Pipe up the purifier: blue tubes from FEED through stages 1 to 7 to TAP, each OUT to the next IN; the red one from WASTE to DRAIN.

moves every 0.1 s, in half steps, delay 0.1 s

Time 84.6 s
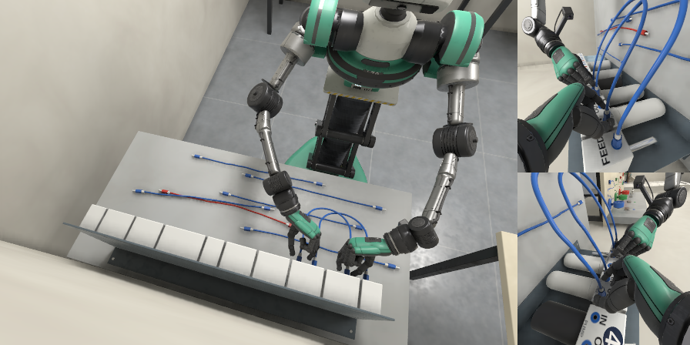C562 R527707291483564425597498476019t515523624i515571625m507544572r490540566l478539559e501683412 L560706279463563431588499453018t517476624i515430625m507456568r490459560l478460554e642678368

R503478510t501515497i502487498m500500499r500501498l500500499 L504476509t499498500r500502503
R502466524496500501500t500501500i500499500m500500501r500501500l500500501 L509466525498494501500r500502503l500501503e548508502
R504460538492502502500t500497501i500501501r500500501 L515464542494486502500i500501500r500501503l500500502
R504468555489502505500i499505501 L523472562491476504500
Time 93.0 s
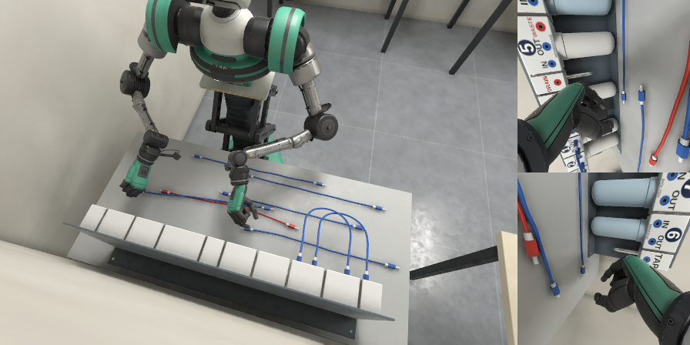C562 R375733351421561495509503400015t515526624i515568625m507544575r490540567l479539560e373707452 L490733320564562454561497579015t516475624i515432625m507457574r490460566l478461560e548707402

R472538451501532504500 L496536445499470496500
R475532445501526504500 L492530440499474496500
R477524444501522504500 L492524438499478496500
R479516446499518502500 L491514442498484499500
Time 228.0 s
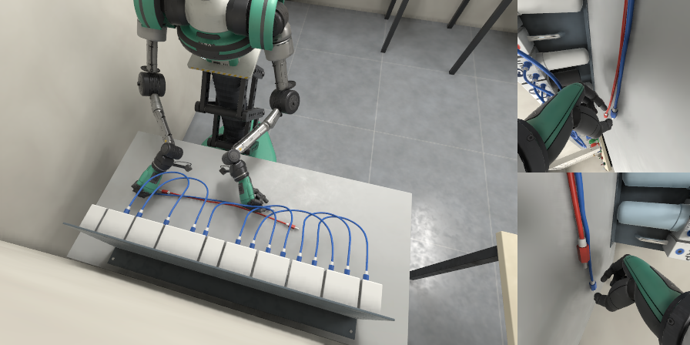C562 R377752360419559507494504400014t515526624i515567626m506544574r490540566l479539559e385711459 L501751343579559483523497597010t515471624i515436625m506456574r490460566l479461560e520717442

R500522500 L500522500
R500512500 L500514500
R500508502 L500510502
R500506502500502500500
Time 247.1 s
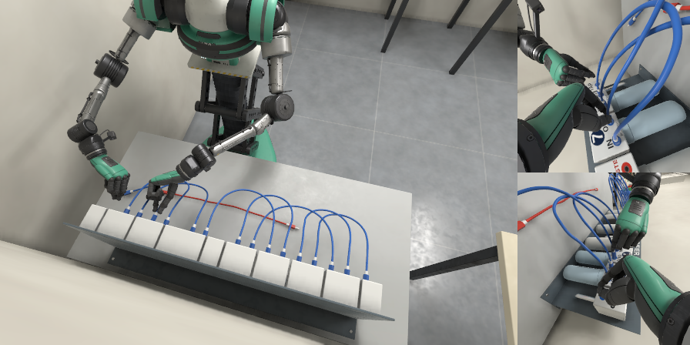C562 R381706334482571431597500475000t514541623i517552626m506544568r490541560l479540554e357685451 L418707323474538411596500472000t515463625i516446626m506456570r490460563l479461557e512697415

L497498470t503467485i506532484m500500497r500500497
L498500467t502472489i505527488m500500497r500500497l500500498
L498502474t501478492i503521491r499499498l500499498
L501502473t500483494i502515494m500500499r499498499l500499499
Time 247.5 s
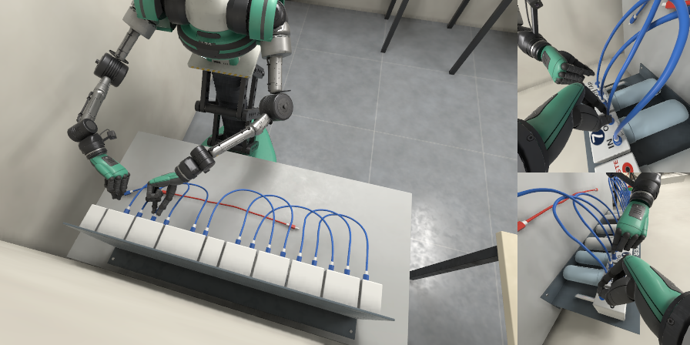C562 R381706335482570431597500475000t514541623i517552626m506544568r490541560l479540554e357685451 L417706322474538411596501472000t516463626i517447626m506456567r490460559l479460554e511695414

L503502472t500488496i501511496m500500501r500499501l500500501
Lm500500503r500500503l500501502
Ll500501502
Lm500500502r500500502
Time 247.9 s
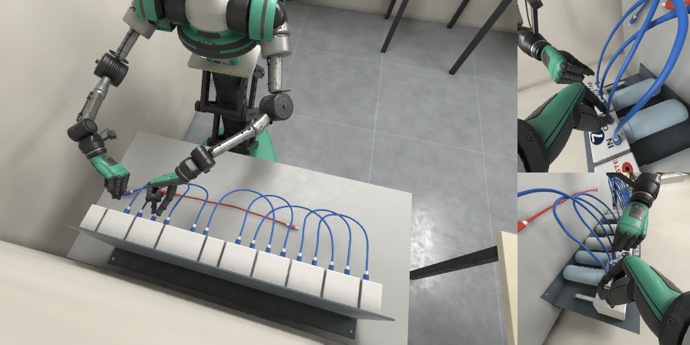C562 R381706335482570431597500475000t514541623i517552626m506544568r490541560l479540554e357685451 L417706322474538411596501472000t515463625i516446626m506456569r490459561l478460555e511695414

Lm500500502l501500501
hold
Lr500500501
hold
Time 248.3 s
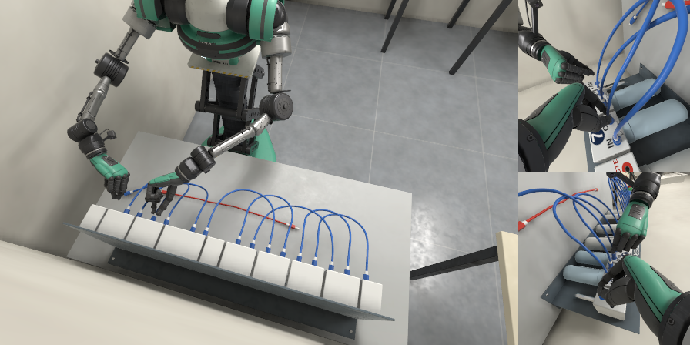C562 R381706335482570431597500475000t514541623i517552626m506544568r490541560l479540554e357685451 L417706322474538411596501472000t515463625i516446626m506456571r490459562l479460556e511695414

L502500475l500500501
L503500479t500494498i501505498m500500501r500500501
L502502483t500505499i500494500m500500502r500500502l500500502
L501502489t500513499i499486499m500500503l500501502
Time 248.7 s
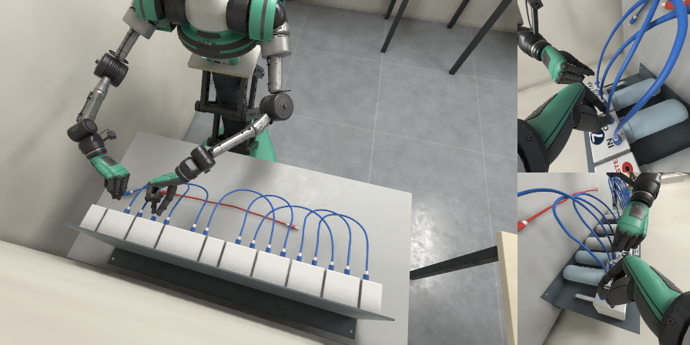C562 R381706334482571431597500475000t514541623i517552626m506544568r490541560l479540554e357685451 L418706322474538411596500472000t516463624i516444626m506456572r490459564l479460557e511696414

L499504496t499515500i499485499r500500502l500500502
L498502507t500510500i499488499l500500501
L497498513i500495500r500501501
Li499500500
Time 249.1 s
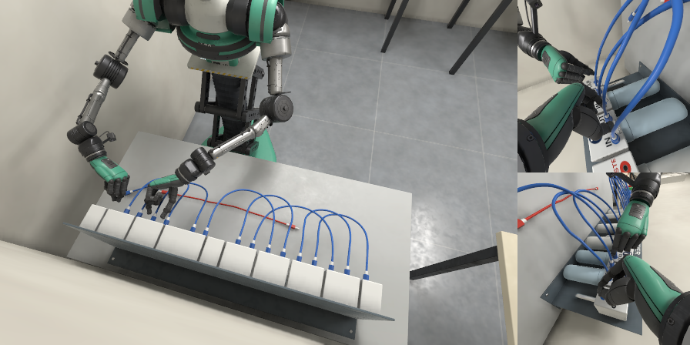C562 R381707333482571432597500475000t514541623i517552626m506544568r490541560l479540554e357685451 L417706321475537411596500473019t515476624i515429625m506456574r490459566l478461559e511696415

Lt500498500i500502500
L502492501t500495500i500502500
L504482507t501486497i502511497m500500498r500500498l500500499
L506468517503500497500t500499500i500502500m500500501r499500500l500501500
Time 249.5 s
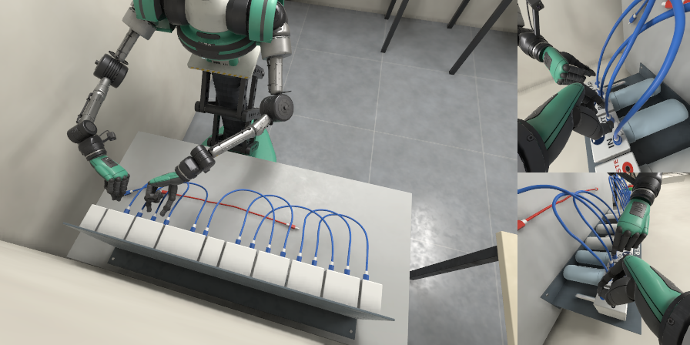C562 R381707333482571432597500475000t514541623i517552626m506544568r490541560l479540554e357685451 L418704323475538411596500473007t516468623i516436624m506456573r490460565l478461559e512696415

L511460526507498496500t500492498i501510498m500500499r500500499l501500499
L517460535517498496500t499507501i499496501m500500501r500500501l501500501
L521470542523498494500t499505501m500500501
L520478538523498494500l500500501
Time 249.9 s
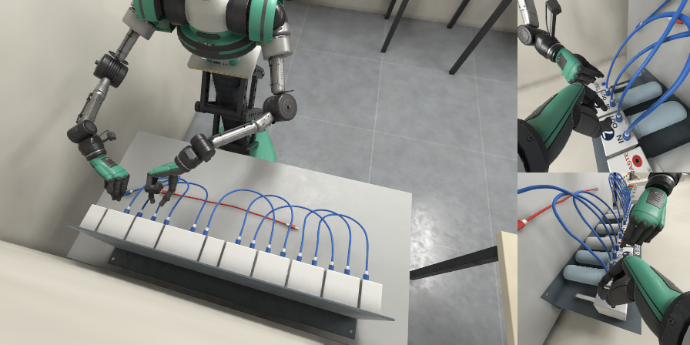C562 R381706334482571432597500475000t514541623i517552626m506544568r490541560l479540554e357685451 L421698330477547415596500474011t515472624i516434625m506457574r490460566l479461559e515695415

L515486527517498496500i499498501
L508492515
hold
hold
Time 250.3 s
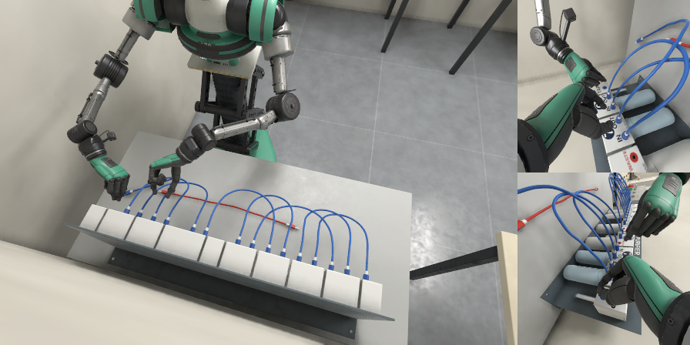C562 R381707334482571432597500475000t514541623i517552626m506544568r490541560l479540554e357685451 L423697333478554419597500475015t515474624i515432626m506457574r490460566l479461560e517695414

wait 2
R500496508t500501500i500499500m500500501r499500501l500500501 L500500500
R500494518t500494501i499506501m500500503r500500502l500500502
R500490533t500486501i498514500m500500505r500500503l500500503
R501486547t501485501i499516500m500500505r500501503l500500502
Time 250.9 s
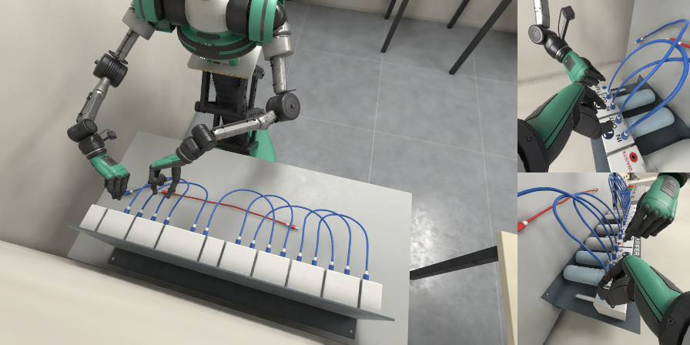C562 R381706336482571431597500475000t514538624i516555626m506544570r490541561l479540556e355686454 L423697333478554419597500475015t515474624i515432626m506457574r490460566l479461560e517695414

R500484560500502500500r500500502l500500502
R502486565500504500500i499505500r500500502
R499490568498508500500t500499500
R496498567498512500500r500499501l500499501
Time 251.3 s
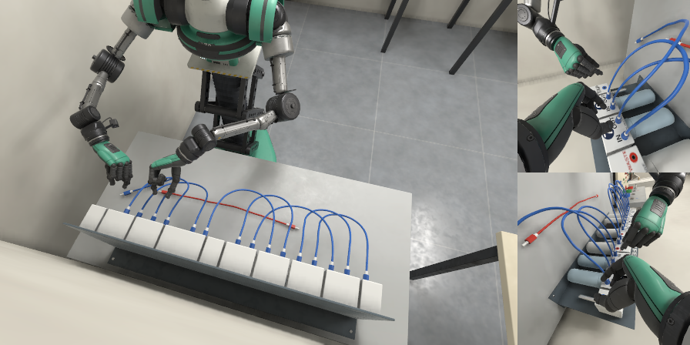C562 R382703348481570432596500473016t515525624i515569626m506544574r490541564l478540558e348688465 L423697333478554419597500474015t515474624i515432626m506457574r490460566l479461560e517695414

R492514558498518500500r500499501
R487524549498524500500
R484536535497530503500
R483546525497534503500
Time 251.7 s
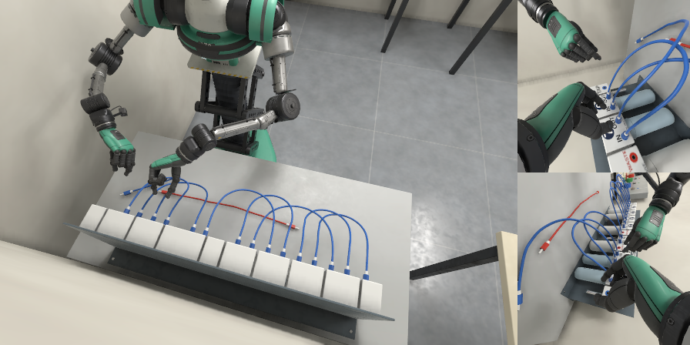C562 R379706359471569434591500460016t515525624i515569626m506544574r490540566l478539559e343691476 L423697333478554419597500474015t515474624i515432626m506457574r490460566l479461560e517695414

R482554517497536503500t500501500
R481556513495536503500
R479560505495536505500
R477564500495536505500
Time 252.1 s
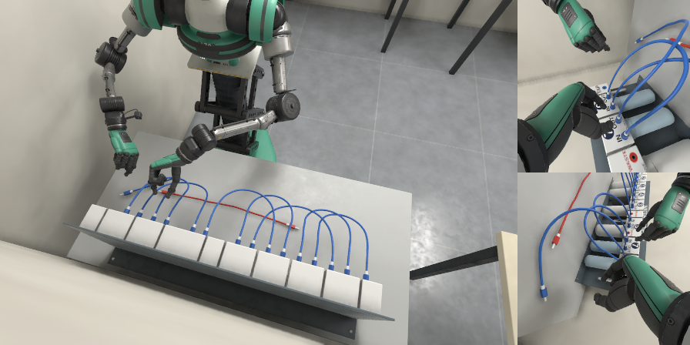C562 R375717363453566441579501438016t515526624i515569626m506544574r490540566l478539559e347698481 L423697333478554419597500475015t515474624i515432626m506457574r490460566l479461560e517695414

R476566494498538507500
R477568489498536507500
R480566484498534509500
R479562483498530509500
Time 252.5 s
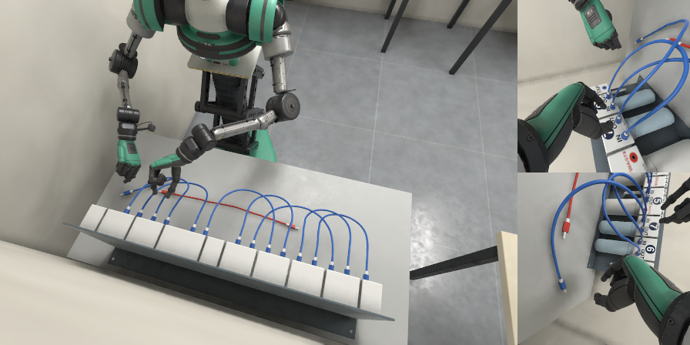C562 R369730362437563454561502421015t515526624i515569626m506544574r490540566l478539559e357707480 L423697333478554419597500475015t515474624i515432626m506457574r490460566l479461560e517695414

R484552484500526506500
R486542487499520504500
R492528492499514504500
R495518495499510502500
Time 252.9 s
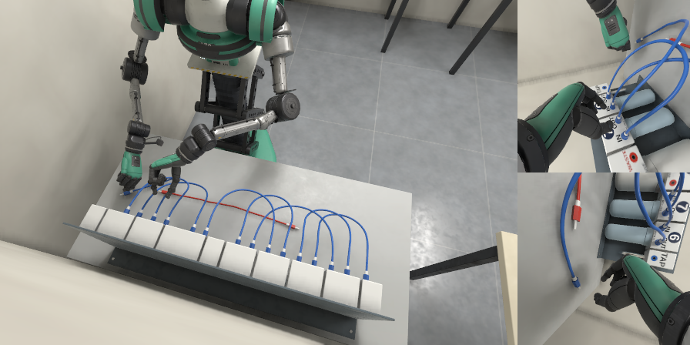C562 R365740359428560465546503411015t515526624i515569626m506544574r490540566l478539559e365712477 L423697333478554419597500475015t515474624i515432626m506457574r490460566l479461560e517695414

R497510497
hold
hold
hold
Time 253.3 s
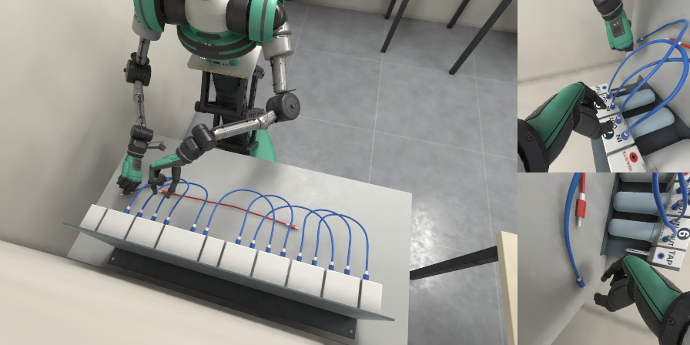C562 R365742359426559467543503410015t515526624i515569626m506544574r490540566l478539559e366712477 L423697333478554419597500475015t515474624i515432626m506457574r490460566l479461560e517695414

hold
R501516506500498500500
R502534510500494500500
R501552512
R500552508500496502500
R501544504
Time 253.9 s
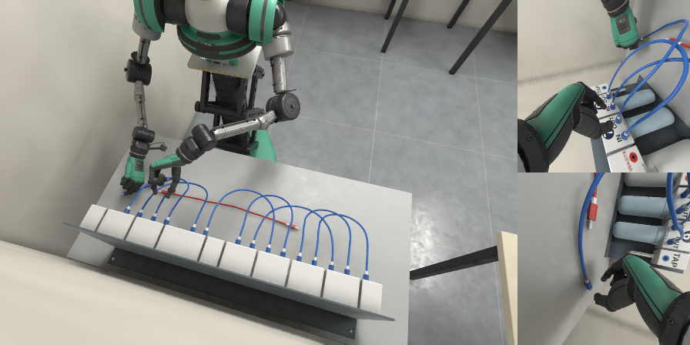C562 R365749360427559465546503411015t515526624i515569626m506544574r490540566l478539559e367713479 L423697333478554419597500475015t515474624i515432626m506457574r490460566l479461560e517695414

R502530500
R502518500
R500512500
hold
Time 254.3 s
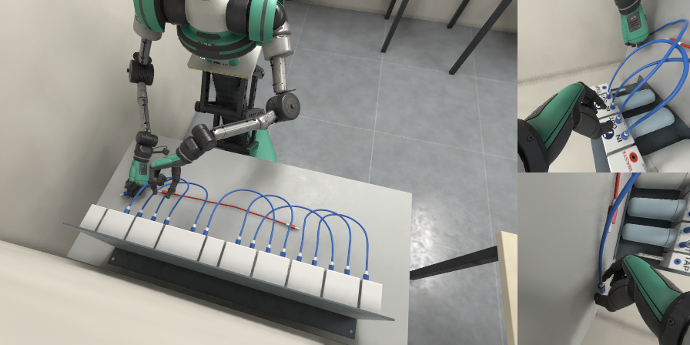C562 R365755361427558464546504412015t515526624i515568626m506544574r490540566l478539559e368714479 L423697333478554419597500475015t515474624i515432626m506457574r490460566l479461560e517695414

hold
hold
Ri501500500
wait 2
Rt500505500i501495500
hold
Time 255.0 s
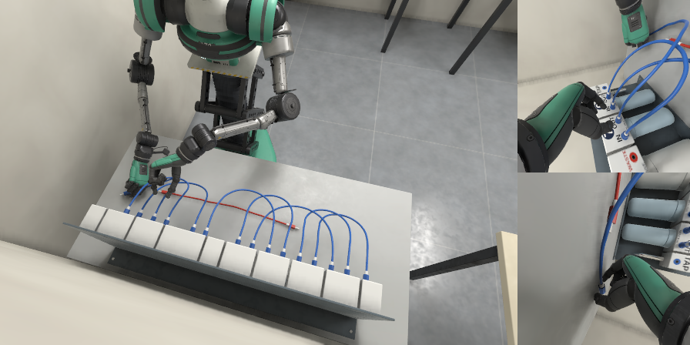C562 R365755360427558464547503412014t515527624i515568626m506544574r490540566l478539559e368714479 L423697333478554419597500475015t515474624i515432626m506457574r490460566l479461560e517695414

Rt500505500i501494500
Rt500504500i501492499
Rt500504500i501491499
Rt500504500i501491499
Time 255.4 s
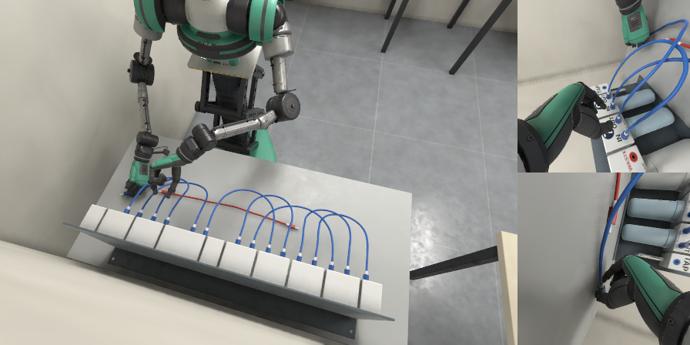C562 R366755360427558464547503412006t515533624i515564626m506544574r490540566l478539559e368714479 L423697333478554419597500475015t515474624i515432626m506457574r490460566l479461560e517695414

Rt500504500i501492499
Rt500504500i501491499
Ri501492499
Rt500505498i501491497l501500500
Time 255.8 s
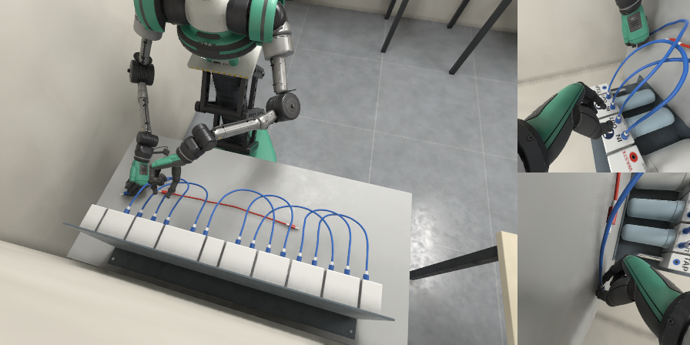C562 R366755360427558463547503412002t515535625i515561627m506544574r490540566l478539559e368714479 L423697333478554419597500475015t515474624i515432626m506457574r490460566l479461560e517695414

Rt501510496i502486495m500500497r500500497l501500498
Rt501514494i503482493
Rm500500497r500500497l501500497
Rm500500497r500500497
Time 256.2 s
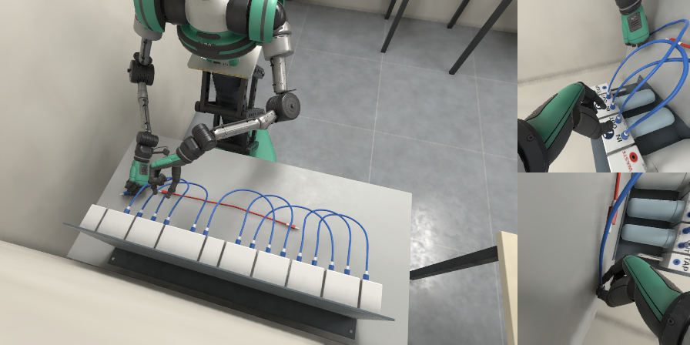C562 R366755360427558464547503412000t515537624i515560626m506544571r490540562l479539556e368714479 L423697333478554419597500475015t515474624i515432626m506457574r490460566l479461560e517695414

Rm500500497l500500498
Rt502513496m500500497r500500497l500500498
hold
R497502503t502520492i504476490m500500497r500501497l500501498
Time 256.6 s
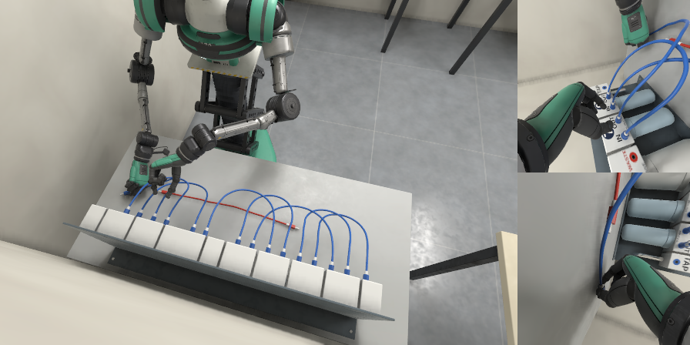C562 R366755360427558464547503412001t515537624i516560626m506544568r491540559l479540554e368714479 L423697333478554419597500475015t515474624i515432626m506457574r490460566l479461560e517695414

R497494503t503526489i506471487m500500497l500501498
R499482504i504470486m500500497l500501498
R499468504t505526489m500500497r499501498l500501498
R502444500500496498500t506520493i503478491
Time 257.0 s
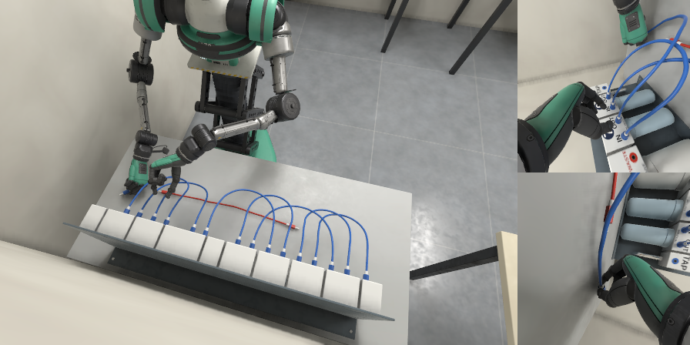C562 R365750361427559464547504412000t513537624i517559626m506544564r490541557l478541552e367714480 L423697333478554419597500475015t515474624i515432626m506457574r490460566l479461560e517695414

R507434504501490496500t506512496i502486495m500501498l500501499
R510424508501484496500r500502499
R513418511501480496500t505514495i500484494
R517416512502474493500t504518494i501482493
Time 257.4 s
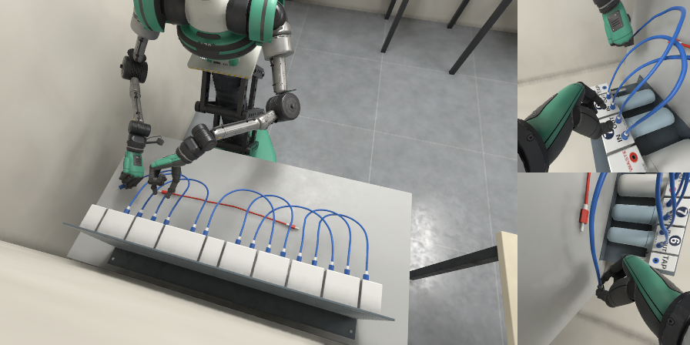C562 R368737362433561457555502417001t516536624i517559626m506545562r490543556l478542551e359709481 L423697333478554419597500475015t515474624i515432626m506457574r490460566l479461560e517695414

R522418513502468493500t503521492i502479491
R523422511502464493500t503523491i503477490
R525428508502462493500t503526489i505475489
R523432502505462495500t503528487i505472487
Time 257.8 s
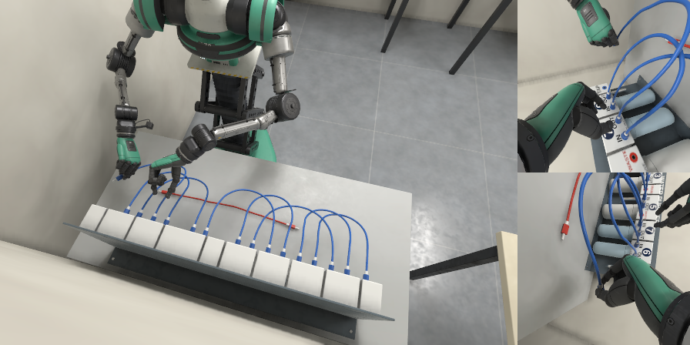C562 R373721363447564444573501432001t516536624i518559626m506545562r490543556l478542551e348700482 L423697333478554419597500475015t515474624i515432626m506457574r490460566l479461560e517695414

R523434494505462495500
R521438486505462495500t504528488
R520444483507464494500t504527488
R520452474507466496500
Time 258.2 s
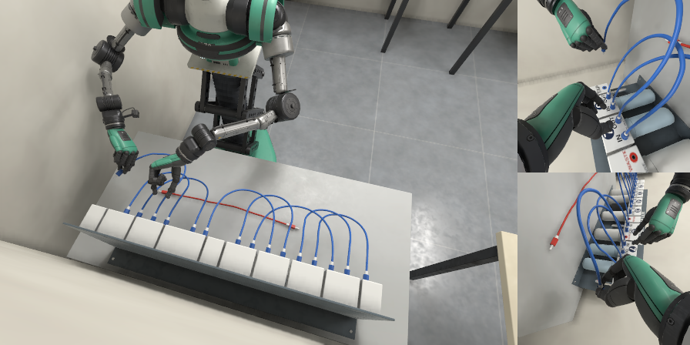C562 R378709361465568435588501453001t516536624i516559626m506545562r490543556l478542551e342691477 L423697333478554419597500475015t515474624i515432626m506457574r490460566l479461560e517695414

R520460464505470497500
R519474452503474497500
R512486441501480498500
R508498434502486500500
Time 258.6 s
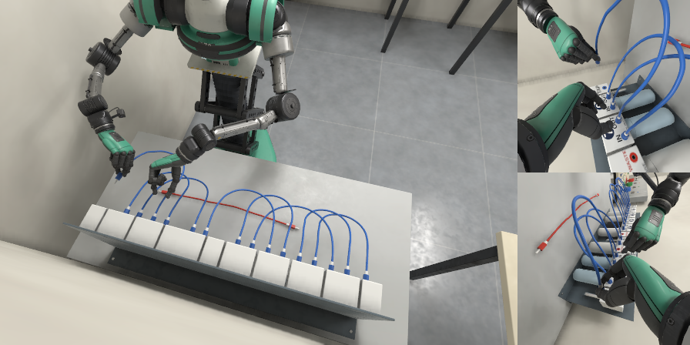C562 R382703352479570432596500470001t516536624i516559626m506545562r490543556l478542551e345687466 L423697333478554419597500475015t515474624i515432626m506457574r490460566l479461560e517695414

R503506431502492500500
R501512436500496500500
R499514445
R495512456
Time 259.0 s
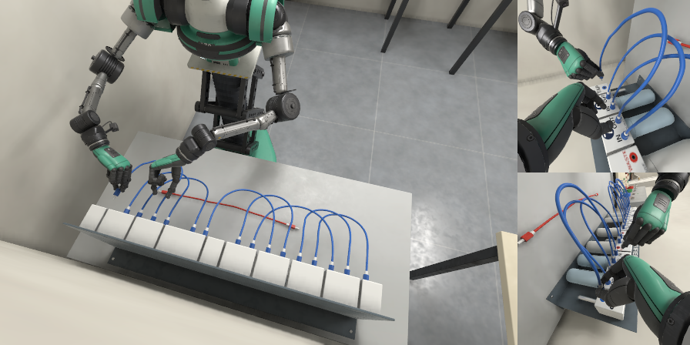C562 R382706339482571432597500475001t516536624i516559626m506545562r490543556l478542551e353686455 L423697333478554419597500475015t515474624i515432626m506457574r490460566l479461560e517695414

R494506468
R496504483500500500500t504525490i504475489
R498500492t503517494i502483493
Rt502513496i501486495
